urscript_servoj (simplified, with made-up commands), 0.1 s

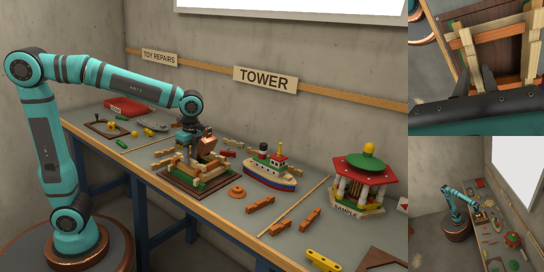R joints 20 -10 117 0 73 46, 510 -164 94, 0 0 -100, 91 40 0, 26. Base. Camera 155 -1129 636, 36 85 -40, 93 -38 4
servoj([0.3498, -0.1795, 2.0414, -0.0019, 1.2799, 0.8057])
rq_move(195)
set_base([0.000, 0.000, 0.0000])

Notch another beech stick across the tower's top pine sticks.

servoj([0.3483, -0.1811, 2.0318, -0.0020, 1.2911, 0.8073])
